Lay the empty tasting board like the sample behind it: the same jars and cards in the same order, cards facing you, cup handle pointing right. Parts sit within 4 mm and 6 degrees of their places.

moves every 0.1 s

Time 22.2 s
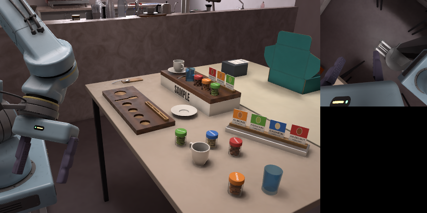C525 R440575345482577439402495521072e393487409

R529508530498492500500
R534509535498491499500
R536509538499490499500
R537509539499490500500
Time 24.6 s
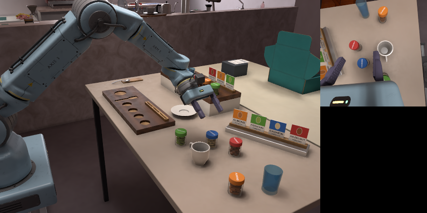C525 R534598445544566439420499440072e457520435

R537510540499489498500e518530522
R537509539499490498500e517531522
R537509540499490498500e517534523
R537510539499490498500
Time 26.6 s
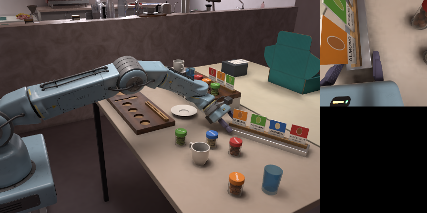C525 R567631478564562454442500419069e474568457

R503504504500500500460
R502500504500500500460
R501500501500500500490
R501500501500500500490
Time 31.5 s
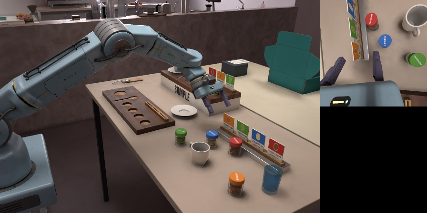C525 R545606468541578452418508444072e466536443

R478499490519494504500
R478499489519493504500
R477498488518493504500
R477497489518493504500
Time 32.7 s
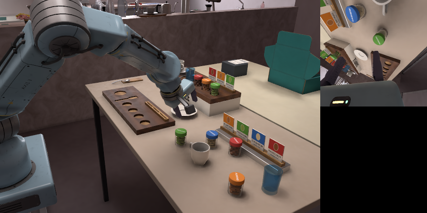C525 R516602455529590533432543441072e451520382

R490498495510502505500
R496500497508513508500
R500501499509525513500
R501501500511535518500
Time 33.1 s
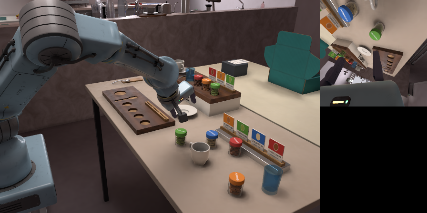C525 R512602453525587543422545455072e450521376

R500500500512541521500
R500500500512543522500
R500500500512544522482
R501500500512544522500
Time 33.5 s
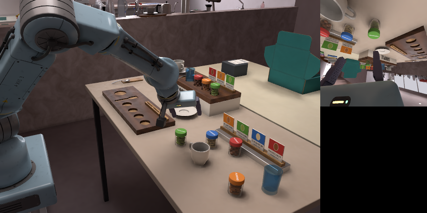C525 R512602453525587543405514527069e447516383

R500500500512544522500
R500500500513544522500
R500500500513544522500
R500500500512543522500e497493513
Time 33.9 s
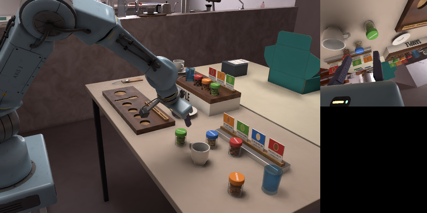C525 R512602453525586543444477579054e445512390

R500500500512543522500
R500500500513543522500
R500500500513544522500
R500500500512544522500
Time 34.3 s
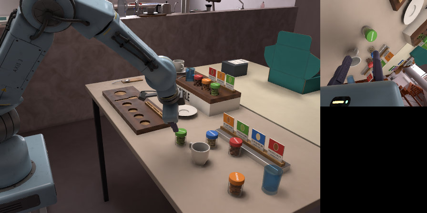C525 R512601453525586544514452587054e444508396

R500501500512544522500
R500500500512543522500
R500500499513543522500
R500500500513544522500
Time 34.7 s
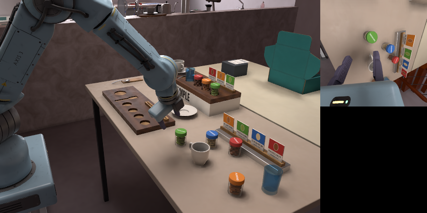C525 R512601453525587543576455546054e442506404

R500501500512544522500
R500500500512544522500
R500500500513543522500e498498513
R500501499513543521500
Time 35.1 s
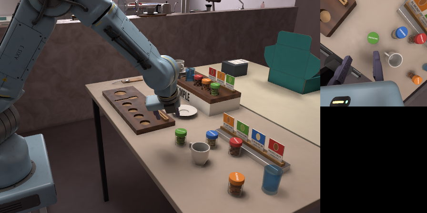C525 R512601453525587543596483479054e441504412

R505507500509534517500
R511517502504516508500
R516526501501503502500
R517527500
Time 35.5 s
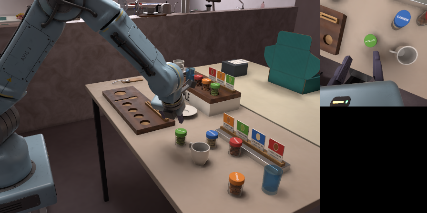C525 R517608453525587543586500449054e446508415

R512520501
R506509501
R501501500
hold
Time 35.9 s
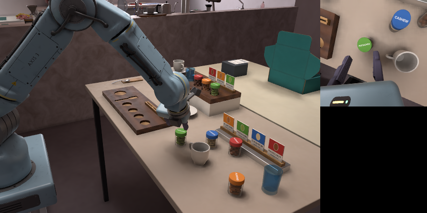C525 R520613453525587543587500450054e451512415

hold
R503510505
R506520511
R508526514
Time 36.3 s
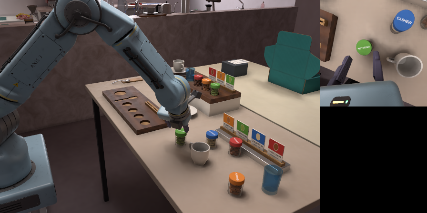C525 R521618456525587543587500450054e454515415

R507525513
R506522511
R505518509500501500482
R501509505
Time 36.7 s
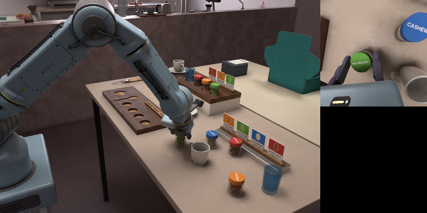C525 R524627461525587543586500450054e461522418

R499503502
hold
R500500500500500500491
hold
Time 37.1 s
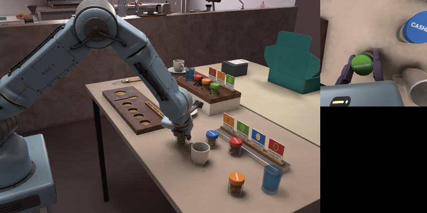C525 R524628461525587543586500449040e461523418

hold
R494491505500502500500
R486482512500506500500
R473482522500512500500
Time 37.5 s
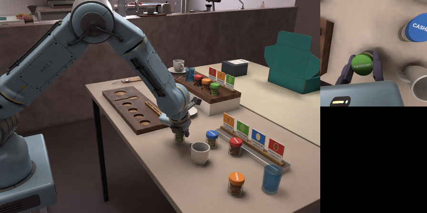C525 R521624464527587542584500446040e458519420

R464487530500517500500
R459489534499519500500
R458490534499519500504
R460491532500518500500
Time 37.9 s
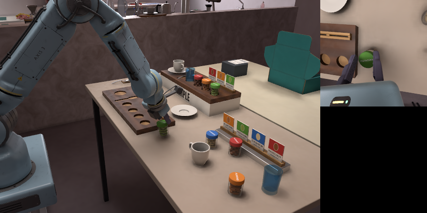C525 R504619478537587533566500425035e446510432

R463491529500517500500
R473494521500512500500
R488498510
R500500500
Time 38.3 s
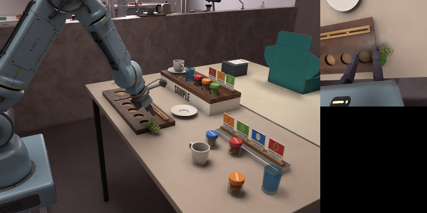C525 R493616487542587526552500415036e436505443

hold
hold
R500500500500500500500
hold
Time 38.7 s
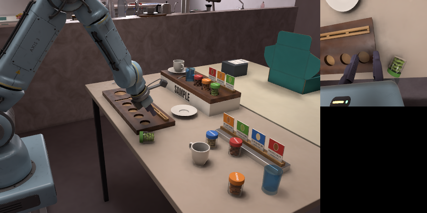C525 R493616487542587526552500415036e436505443

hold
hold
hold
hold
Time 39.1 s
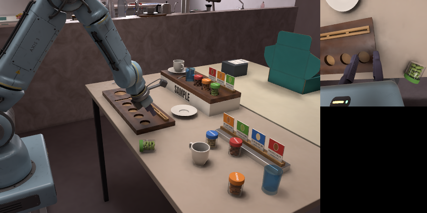C525 R493616487542587526552500415036e436505443

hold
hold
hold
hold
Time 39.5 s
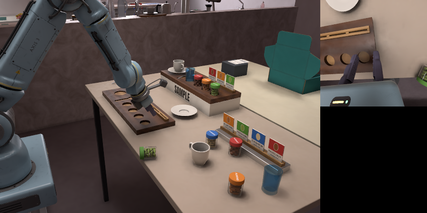C525 R493616487542587526552500415036e436505443

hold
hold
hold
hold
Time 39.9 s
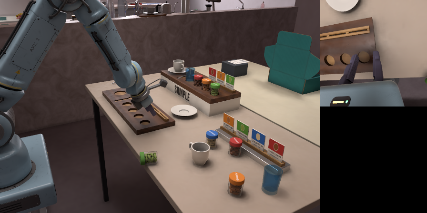C525 R493616487542587526552500415036e436505443

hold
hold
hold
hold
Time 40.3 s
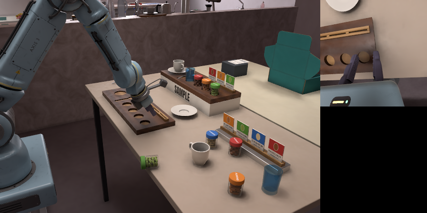C525 R493616487542587526552500415036e436505443

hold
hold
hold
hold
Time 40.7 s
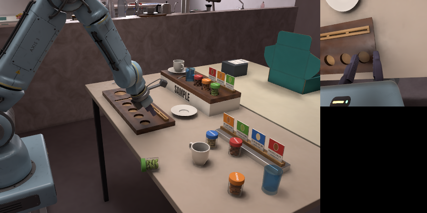C525 R493616487542587526552500415036e436505443

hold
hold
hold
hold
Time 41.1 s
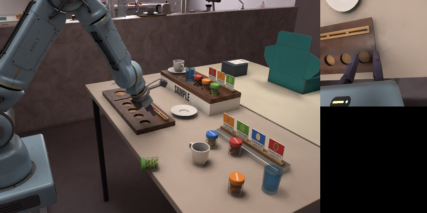C525 R493616487542587526552500415036e436505443

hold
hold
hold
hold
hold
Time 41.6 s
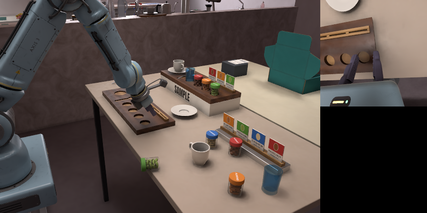C525 R493616487542587526552500415036e436505443

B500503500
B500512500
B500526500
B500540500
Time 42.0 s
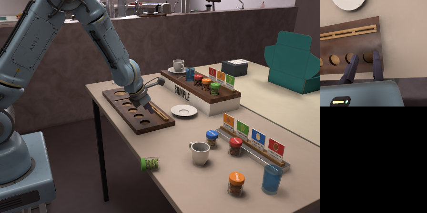C525 R490616493542587527552501415036e433505447

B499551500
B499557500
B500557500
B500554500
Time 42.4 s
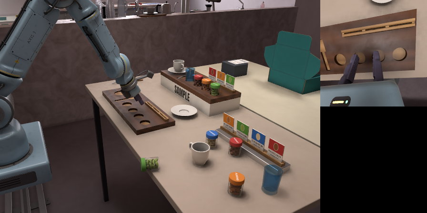C525 R479617515542587526552500415036e423505468

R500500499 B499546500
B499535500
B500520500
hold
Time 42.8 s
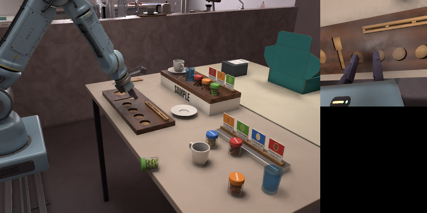C525 R472617527542587526552500415036e415505483

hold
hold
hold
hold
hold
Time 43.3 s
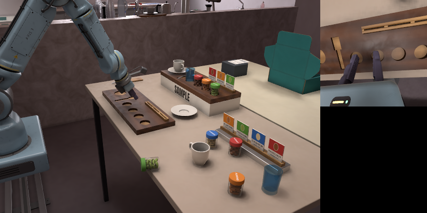C525 R473616526542587526552500415036e416505482

R501501490501501499524
R503501481501502497500
R505500475502502496500
R505501473502503495500
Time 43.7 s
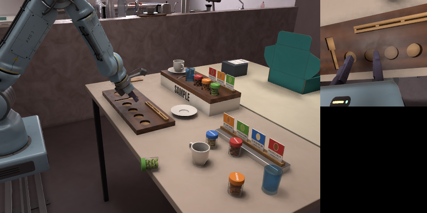C525 R474617519546585527550500414056e421506471

R506501466503504494500
R506501463503503494500
R507501457503504493500
R508501452503505492500
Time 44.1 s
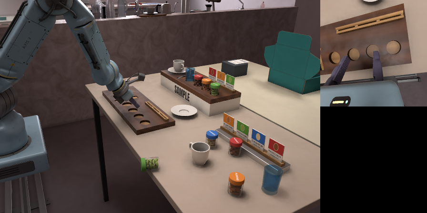C525 R477617503555579527545499411060e426508452

R509502448504505492500
R509502447504505491500
R509502446504506491500
R509501447504506491500
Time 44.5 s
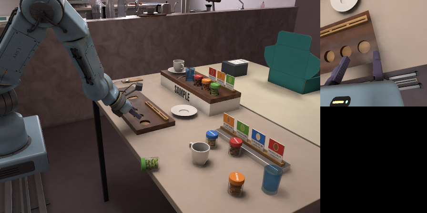C525 R480618480567569526537499407060e426513429

R509501446504505491500
R509502445504505491500
R508502446503505491500
R507502446503506491500e482519454
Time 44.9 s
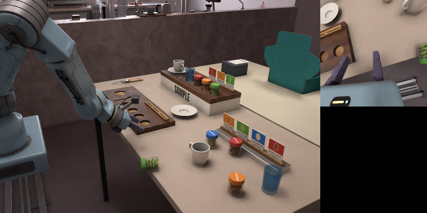C525 R484619456578558524530499405060e421520406

R504502445503506491500e478521453
R500502445503506490500e470529444
R497501445502506490500e460539436
R496501447502505491500e455541442
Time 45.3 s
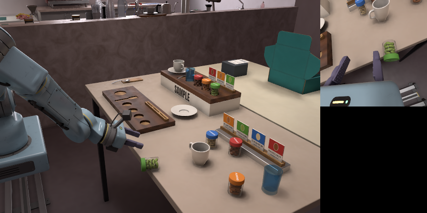C525 R485619432587546519521500402060e408533382

R497504457502504492500
R498507470501503494500
R500505485500502497500
R500502495
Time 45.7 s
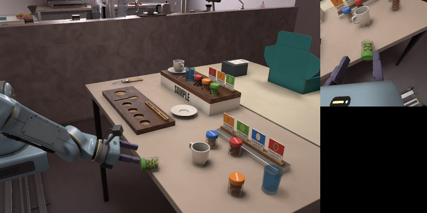C525 R484621418591537515516500401060e397544369

hold
hold
R505508501
R511516501
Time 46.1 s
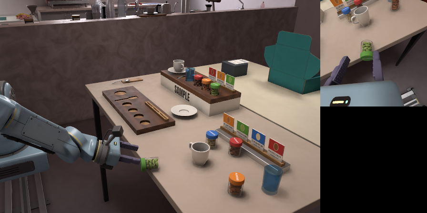C525 R484623418592537515516500401060e398545369

R515519501
R514517502501499500500
R514515502
R512511502500500500476
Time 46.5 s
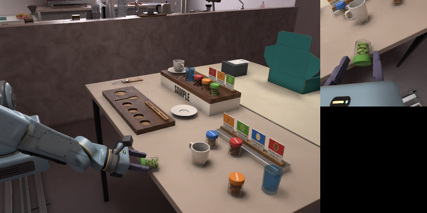C525 R491630418591537516517501401060e404554368

R506506504
R501502505
hold
R500500501500500500492
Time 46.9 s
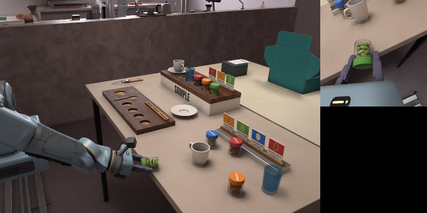C525 R492632420591537516517500401040e407556368

hold
hold
R501486503
R502472509500500501500e500467514
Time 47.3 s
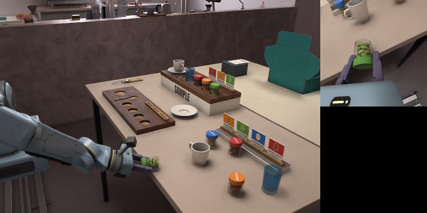C525 R492630420591537516517500401040e406554369

R500468524499499506500e509450530
R497472538499497511500e514442543
R494477548499497515500e517441553
R491483552499496517500e516445560
